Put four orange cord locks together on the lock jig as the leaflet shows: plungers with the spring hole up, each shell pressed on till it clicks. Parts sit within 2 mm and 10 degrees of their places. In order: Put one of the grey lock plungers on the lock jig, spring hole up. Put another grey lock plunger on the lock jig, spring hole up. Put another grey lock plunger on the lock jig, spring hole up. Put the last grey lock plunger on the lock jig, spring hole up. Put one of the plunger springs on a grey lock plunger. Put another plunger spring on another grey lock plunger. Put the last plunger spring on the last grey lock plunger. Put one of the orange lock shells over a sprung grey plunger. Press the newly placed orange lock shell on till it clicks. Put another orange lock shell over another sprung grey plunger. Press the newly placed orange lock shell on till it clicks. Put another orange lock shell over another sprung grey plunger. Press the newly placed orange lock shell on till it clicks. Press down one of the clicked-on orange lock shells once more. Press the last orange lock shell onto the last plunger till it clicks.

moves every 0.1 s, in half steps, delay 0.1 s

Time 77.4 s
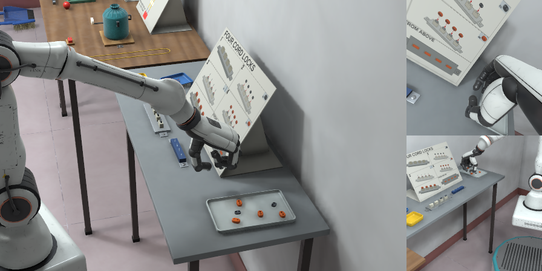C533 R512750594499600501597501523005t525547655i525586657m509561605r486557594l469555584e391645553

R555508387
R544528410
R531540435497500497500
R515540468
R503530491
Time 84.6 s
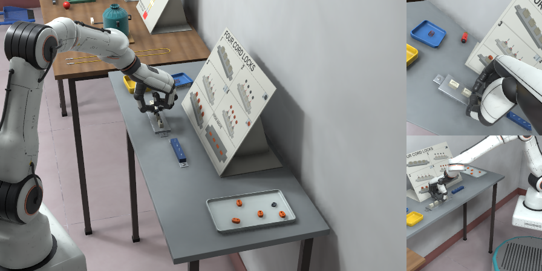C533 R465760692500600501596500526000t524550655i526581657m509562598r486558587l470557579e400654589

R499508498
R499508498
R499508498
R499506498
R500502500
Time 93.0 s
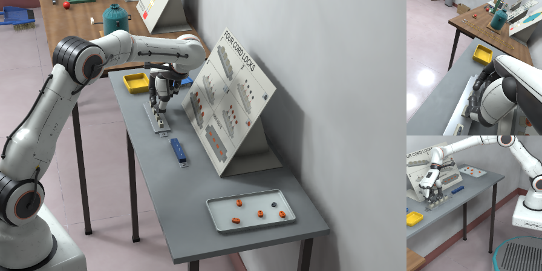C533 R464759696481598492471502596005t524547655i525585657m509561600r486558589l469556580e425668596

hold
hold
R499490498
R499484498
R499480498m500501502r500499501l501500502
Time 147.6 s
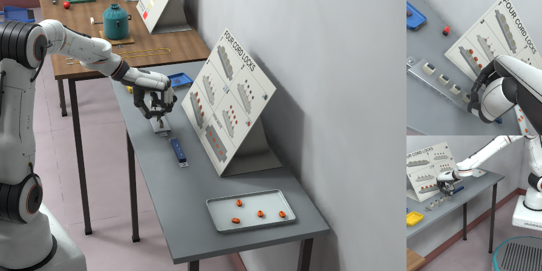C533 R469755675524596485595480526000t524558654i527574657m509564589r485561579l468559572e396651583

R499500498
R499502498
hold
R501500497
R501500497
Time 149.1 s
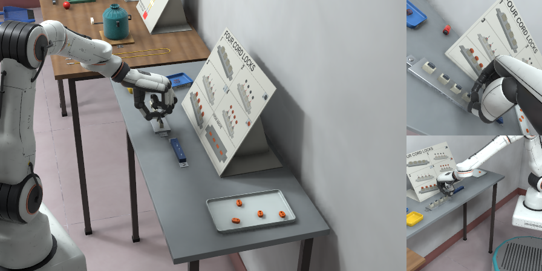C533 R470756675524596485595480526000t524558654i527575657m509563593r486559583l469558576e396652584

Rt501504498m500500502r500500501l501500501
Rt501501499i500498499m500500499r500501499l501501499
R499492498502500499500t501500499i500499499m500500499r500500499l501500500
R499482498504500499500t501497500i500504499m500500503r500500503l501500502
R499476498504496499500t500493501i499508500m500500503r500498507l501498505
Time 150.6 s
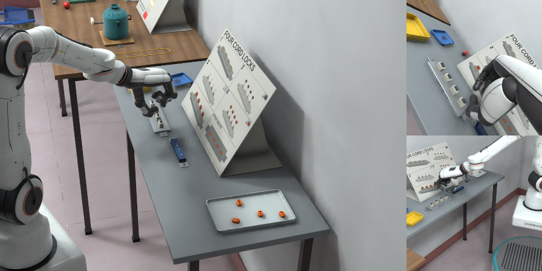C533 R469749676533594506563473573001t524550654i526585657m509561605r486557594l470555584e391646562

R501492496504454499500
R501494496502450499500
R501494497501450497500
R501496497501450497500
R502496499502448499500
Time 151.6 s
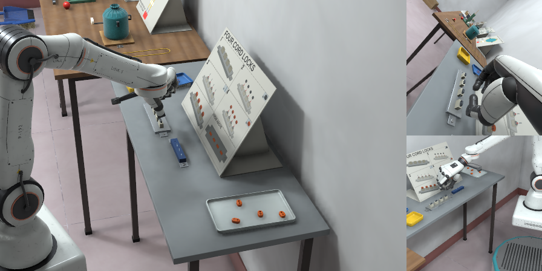C533 R468747678519592535472471592001t524550654i526585657m509561605r486557594l470555584e404648567

R504502501499436496500
R504504501498434494500
R504504501499432490500
R504506501498432488500
R503506503498432488500
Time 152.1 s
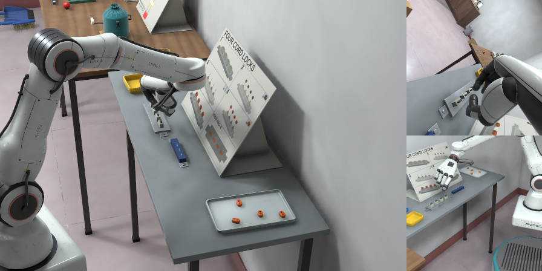C533 R468748678504592540422478558001t524550654i526585657m509561605r486557594l470555584e421657580

R501508504496434487500
R501508504495436485500
R501508504495438485500
R499510504495444485500
R499514504495448485500
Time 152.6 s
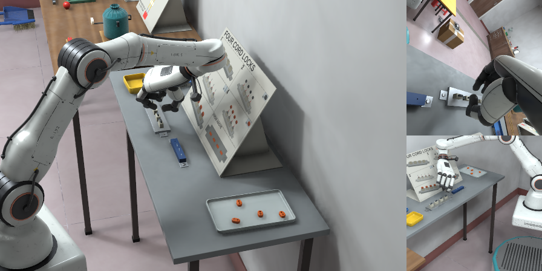C533 R468750679494593536400492503001t524550654i526585657m509561605r486557594l470555584e431670593

R499520504494452487500
R499518504493466492500
R501508502496486495500
R499500498499496498500
hold
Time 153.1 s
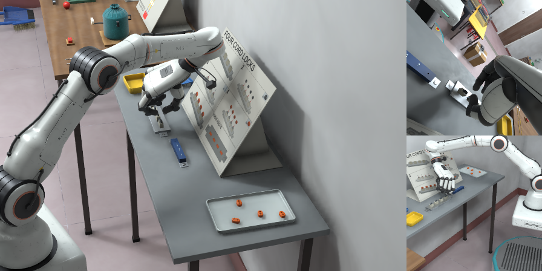C533 R468754679492595530404500474001t524550654i526585657m509561605r486557594l470555584e433676601

hold
R498500501t500504500i500496500
R498502501
R497504503498500501500i500496500
R497506505496500501500t500503500i500496500
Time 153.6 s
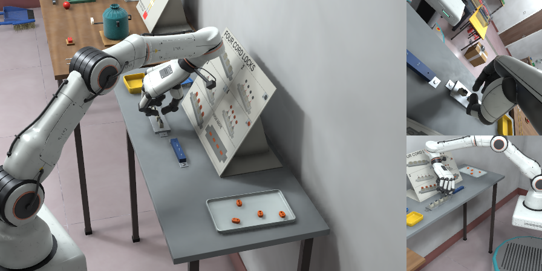C533 R468755680491595529404499473000t524554654i526581657m509561605r486557594l470555584e433677601

R496510508495500504500i501496500
R496514508493500504500t500503501i501496500
R496512506494500502500t500503501i501496500
R497510503496502501500t500504500i500497500
R498506501t500503498i500496498m500501499r500500499
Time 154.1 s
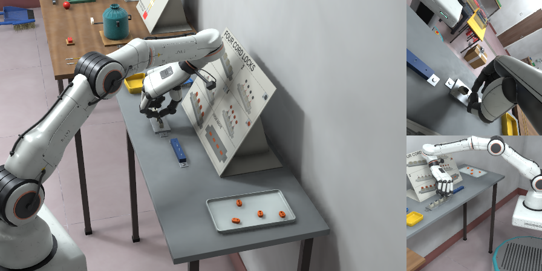C533 R467758682489596524404495474000t524558655i527577658m509561605r486557594l470555584e435682605

R500504500498500501500t501510495i501490494m500500496r500500496l501501497
Rt501506497i501494496m500500495r500500496l502501496
Rt500501499i500499499m500500495r500500496
Rt500500499m500500495r500500496l500500496
Rm500500496r500500496
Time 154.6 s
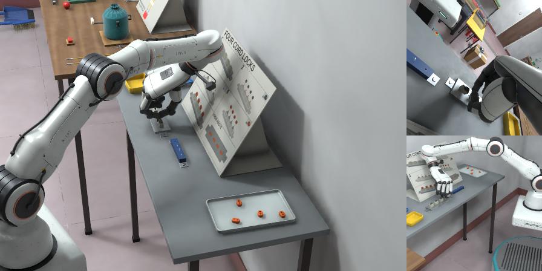C533 R467759682489597523404495474000t524558654i526576656m509562599r486557588l471556579e435683606

Rm500500497
R499498496503502501500t500499500i500501500m500500501r500501501l500500501
Rt501496500i500504500m500499504r499501505l500500504
R501498497504504501500t501495501i500506501m499500507r499500506l500500505
R501500497507506502500i499505501m499500507r500500506
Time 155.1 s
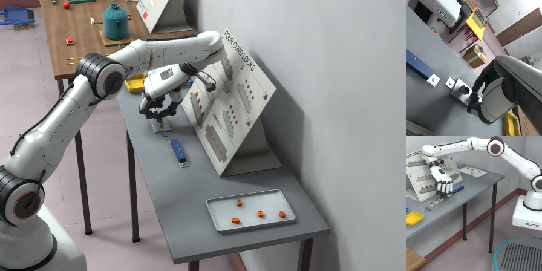C533 R467759682488596525403495476000t525555654i526580657m509561601r486557590l469556581e435682605

R501500496509508501500i499503500m500500503r500500503l500500503
R499498496509510501500m500501502r500500502l501500502
R499496496509508501500l501499501
R501498496509506501500
R501498496507506502500m500500501
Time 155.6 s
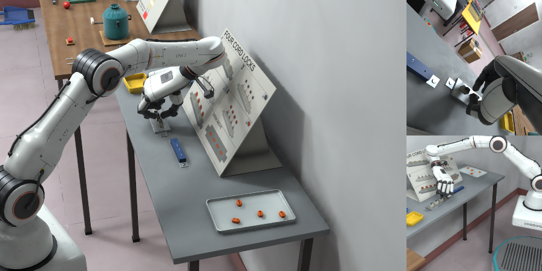C533 R467759682489594533402495482000t525553655i526583657m508562605r486557594l470555584e434677600

R499498496
Ri501500500
hold
hold
R499502498
R499506498
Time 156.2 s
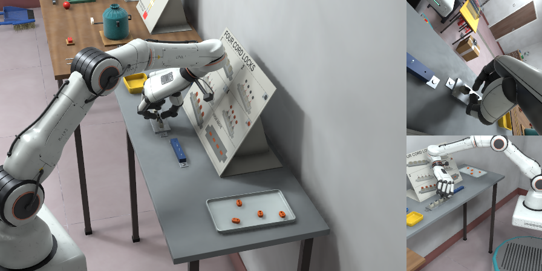C533 R467759682489593535401495484000t525553655i527583657m509562605r486557594l470555584e434677600

R499508498i499500500
R499506498
R499506496
R499506496
hold
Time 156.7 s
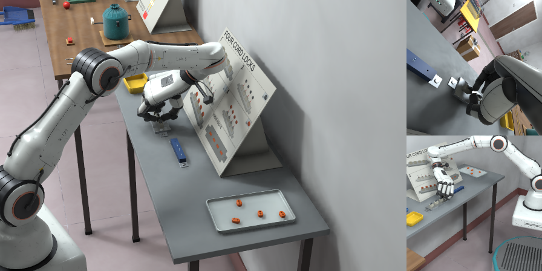C533 R467762682489593535401494484000t525552655i526583657m509562605r486557594l470555584e434677600

R499500498
R499500498
Rt500500499
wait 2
Rt500504500i500497500
R500496500
Rt500499500i500497500
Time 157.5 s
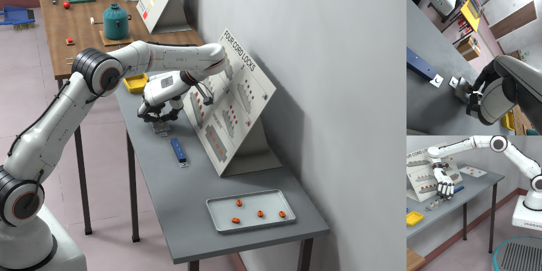C533 R467762682489593535401494484000t524554655i526582657m509562605r486557594l470555584e435677600

R499498498t500497500i500497500
Rt500501499i500499498r500500499
Rt501505498i501497497m500500497r500500497l500501498
Rt501508497i501494496m500499495r500500496l501501496
Rm500500495r500500496
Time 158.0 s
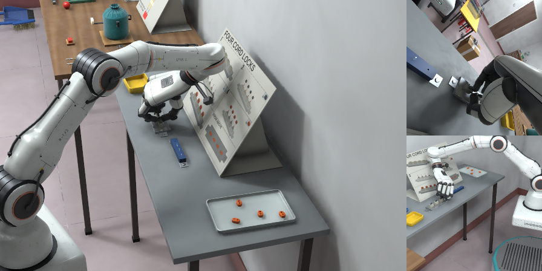C533 R467762682489593535401494484000t525555654i526581656m509562604r486557592l470556583e435677600

Rm500500495r500500496l501501496
Rm500500495r500500496l501501497
Rt501503499m500500496r500501496l500501497
Rt501502499i501495498m500500496r500501496l500501497
Rm500500496r500501496l500501497
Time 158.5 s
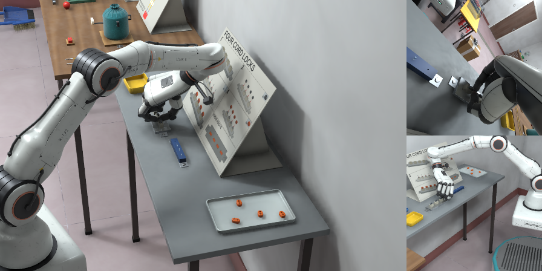C533 R467762682489593534402494484000t524557653i526581656m509562596r486557586l470557577e435677600

R501498497497496499500t501501499i501496498m500500496r500501496l500501497
R501498497495490497500m500501497l500501497
R499498498493488498500t500501500i500496499m500502498r499502498l500501499
R499498496493490498500m500502500
R499498496497494499500m500501501r499501501l501499501
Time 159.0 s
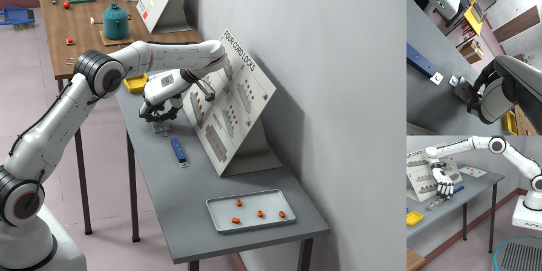C533 R467762682488595530403495477000t524557653i526578655m509563590r486559581l469559573e435681603

Rm500500503r500500502l501499502
Rm500499504r500500503l501499503
Rm500499504r500500503l501499503
Rt501502499
Rt501504498i501496498m500500499r500500499l500500499
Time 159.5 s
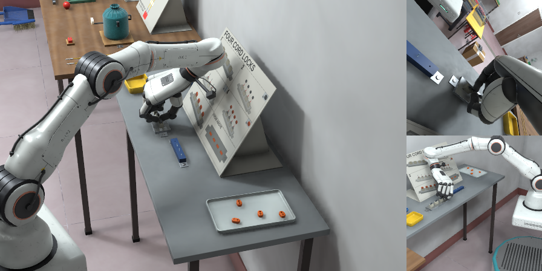C533 R467762682488595529403495475000t524556654i526578656m509562595r486559585l470558577e435681603

Rm500501497r500501496l500501497
Rm500501496
Rt501505498i501495498m500501497r500501497l500501497
R501498496t501507497i501494497m500501497r500501498
Rt501508497i501493497
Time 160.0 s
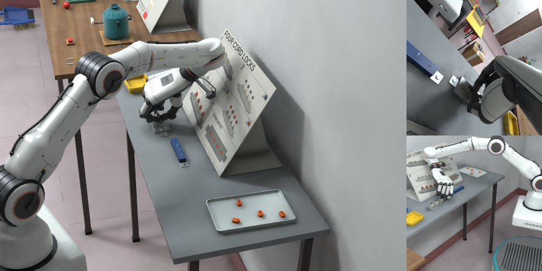C533 R467762682488595529403495475000t524557653i527576655m509563591r486560581l469559573e435681603

Rt501509496i501492496r499501499
Rt502510495i502491495
Rt502511495
Rt502512495i502490494
hold
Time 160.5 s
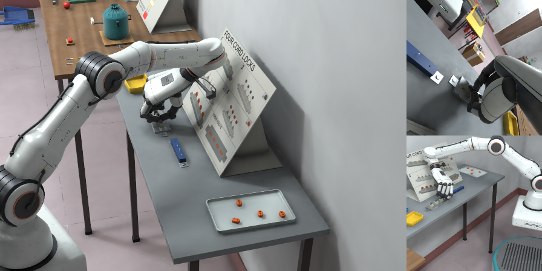C533 R467762682488595529403495476000t525558654i527576656m509564589r485561580l469559573e435681603

hold
R499496496
R499494496
R499492496
R499490496
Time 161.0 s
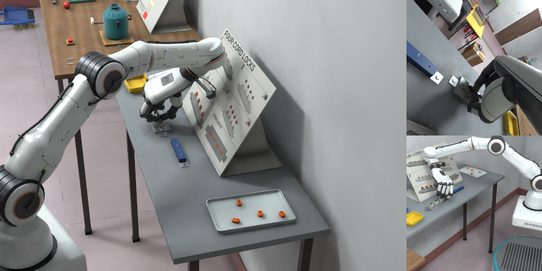C533 R467762682488595529403495476000t524558654i526576656m509564589r485561580l469559573e435681603

R501488496
R501488496
R501488496
R499486498t502509496i502491496r500500499
R499484498t501505497i501494497m500500499
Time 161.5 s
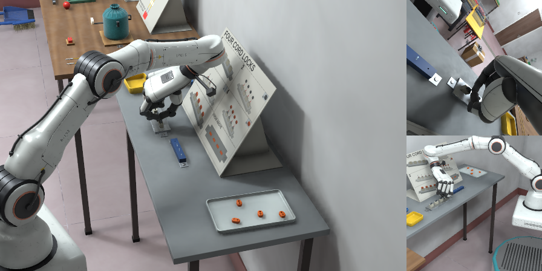C533 R467759682488595529403495475000t524558654i526576656m509564589r485561580l469559573e435680603

R499486498t501504498i501496498
R499488498
R499492498
Rm500500501
hold
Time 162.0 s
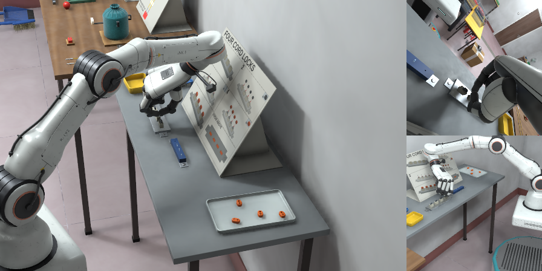C533 R467757682488595529403495475000t524558654i527576656m509564589r485561580l469559572e435680603

hold
R499496496
R499494496
R501492496
R502492493
R503492489
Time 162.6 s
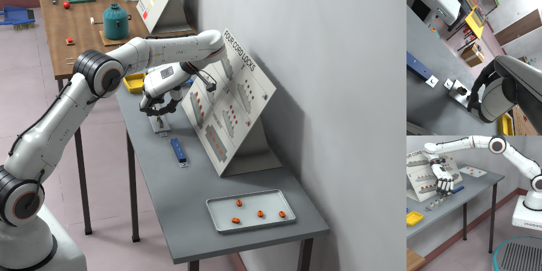C533 R467755681488595529403495475000t524558654i527576656m509564589r485561580l469559572e435679602

R504494486
R503496484
R503496484
R503498484
R503500489
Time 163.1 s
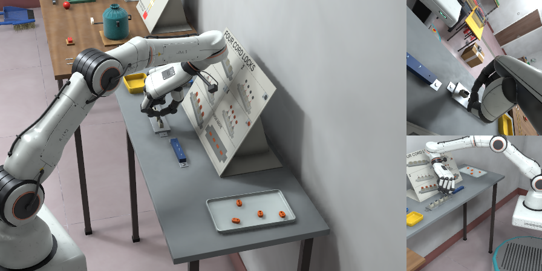C533 R468755678488595529403495475000t524558654i527576656m509564589r485561580l469559572e434677600

R501502491
hold
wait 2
R501500496
R500500494
hold
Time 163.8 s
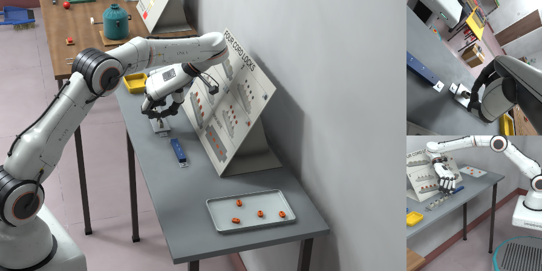C533 R469756677488595529403495475000t524558654i527576656m509564589r485561580l469559572e435677600

hold
R499498498
hold
hold
hold
R497500499
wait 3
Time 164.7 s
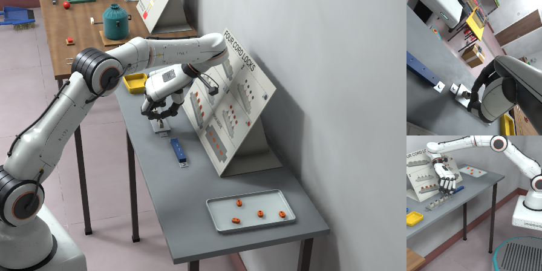C533 R468756676488595529403495475000t524558654i527576656m509564589r485561580l469559572e434677600

R501498496
R501500496
hold
hold
hold
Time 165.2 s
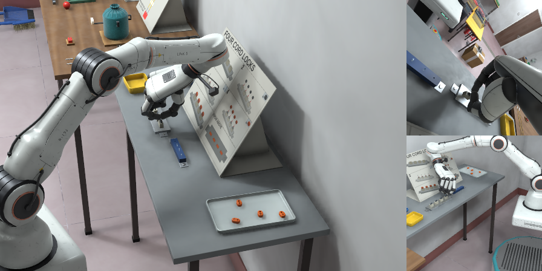C533 R468756676488595529403495475000t524558654i527576656m509564589r485561580l469559572e435677599

hold
R499500498
hold
R499500496
hold
hold
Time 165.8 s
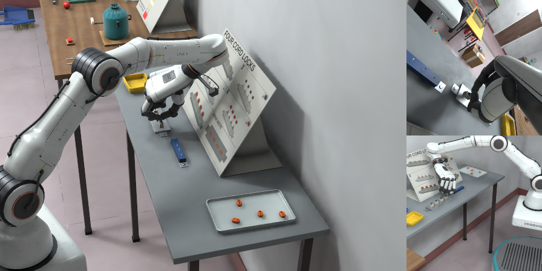C533 R468757676488595529403495475000t524558654i527576656m509564589r485561580l469559572e434677599

hold
hold
Rt500502499i500498499m500498507r500497504l501499502
Rt500499500i499500500m500499508r500497509l501497508
R499500498t500494500i499505500m500499506r500497509l501498505
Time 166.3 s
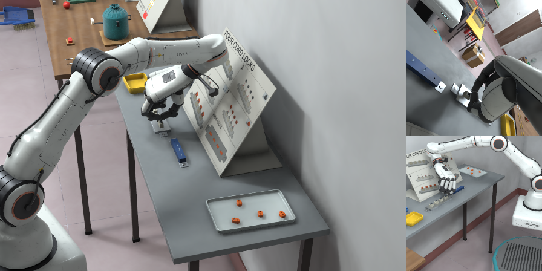C533 R468757676488595529403495475000t524558654i527576657m509562595r486558584l469557576e434677599

Rm500497506r500499503l500499503
Rm500498506r500500503l500500502
Rm500499505r500500503
Rm500501503r500501505l501500502
Rm500501503r500500503l501500502
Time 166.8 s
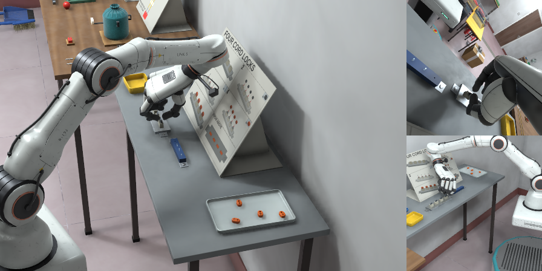C533 R468757676488595529403495475000t524552654i526581657m509560603r486557591l469556581e435677599

R499496498r500500502l501500502
R499494498m499501502l500500502
R499488498r500500501l500500502
R499484498
R499480498l501499501
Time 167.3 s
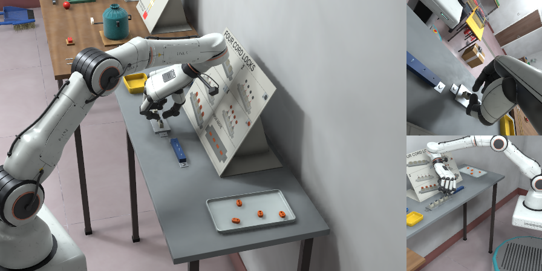C533 R468755676488595529403495475000t524552654i526581657m509561605r486557594l469556584e434676599

R499478496l501499501
R499480496
hold
hold
hold
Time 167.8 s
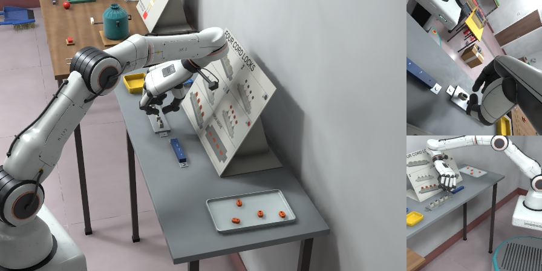C533 R468752676488595529403495475000t524552654i526581657m509561605r486557594l470555584e434676599

hold
R501488496501506502500
R500478494503514501500
R503478491504528505500
R503482489504542511500
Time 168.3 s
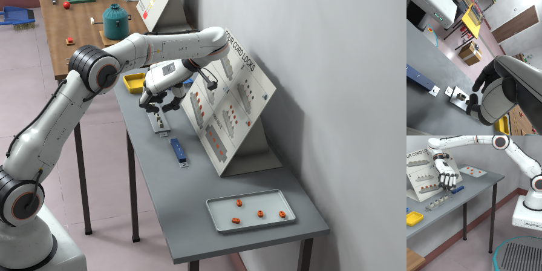C533 R469749675490594531401494486000t524552654i526581657m509561605r486557594l470555584e433672595

R504486486504552518500
R504488482504558518500
R506490479502562518500i501500500
R506490479502566518500
R506492479502568518500
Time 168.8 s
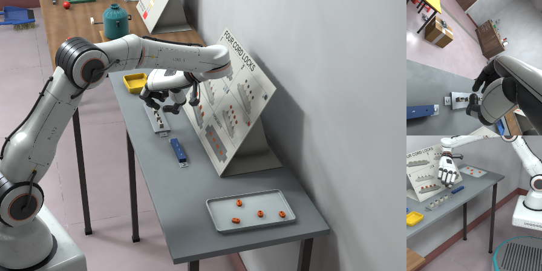C533 R470746672493592538411477539000t524552654i527581657m508561605r486557594l470555584e427661581

R507492477501572516500
R506494475501570515500i499500500
R504496475499570511500
R504496475499570509500
R506496475500570506500
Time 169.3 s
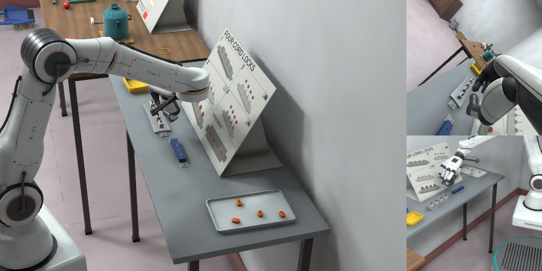C533 R473745666506592538458468585000t524552654i526581657m508562605r486557594l470555585e410650567

R506498473499568504500
R506500473499564503500
R506502473498562501500
R506502475498560501500
R507502477498556501500
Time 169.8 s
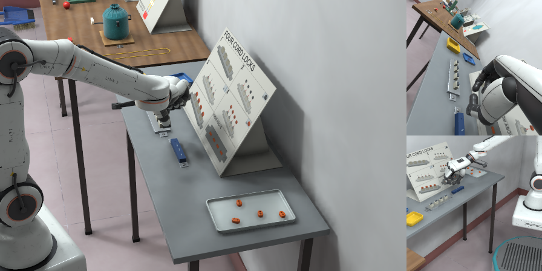C533 R476746659521593529515468593000t524552654i526581657m508562605r486557594l470555585e390645555

R509504476496554501500
R509504476496552501500
R508504478497550499500
R508506480496548501500
R508508480494546502500
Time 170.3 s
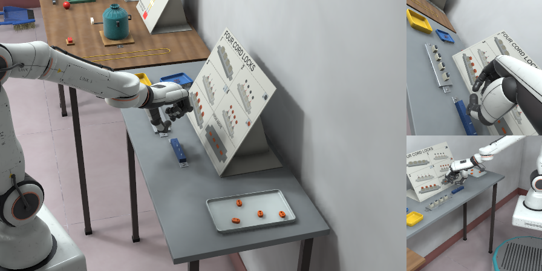C533 R479748652529595514558471576000t524552654i526581657m508562605r486557594l470555585e384645549

R509508482494544502500
R507510483494544502500
R508512485494542502500
R509510489494540502500
R509510491492538503500
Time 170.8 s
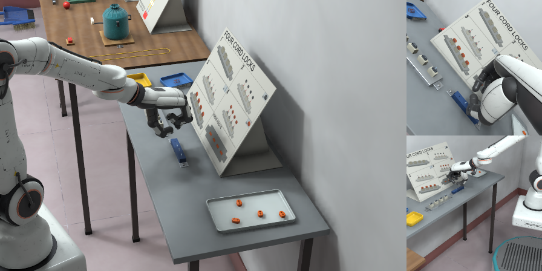C533 R482751647529596499584475548000t524552654i526581657m508562605r486557594l470555585e387645554

R506512492492534503500
R504514492492530503500
R504516494492526503500
R503520497494516502500
R501522497494506502500
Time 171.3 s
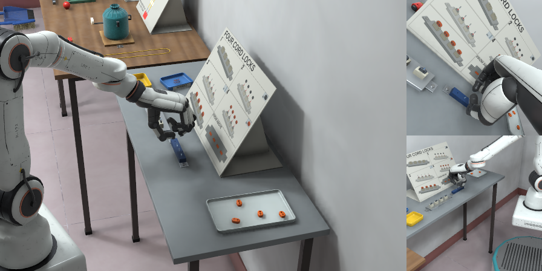C533 R483755645524596487594480526000t524552654i526581657m508562605r486557594l470555585e392646563

R501512497
hold
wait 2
R498506501
R499512503
R499514503
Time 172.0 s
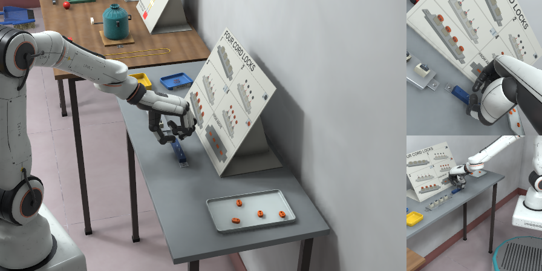C533 R483758645524596485595481526000t524552654i526581657m508562605r486557594l470555585e394647566

R500514500
R500510500
R499506498
hold
hold
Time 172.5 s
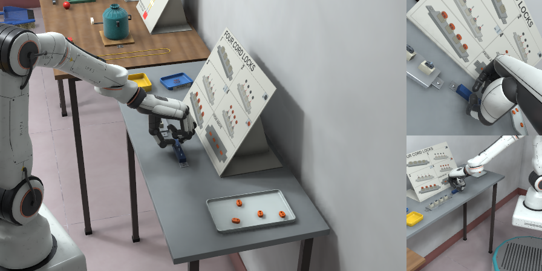C533 R483761645524596485595481526000t524552654i526581657m508562605r486557594l470555585e395647567

hold
Rt500505500i501495500
hold
Ri501495500
Rt500503501i500496500
Rt500499500i499499499
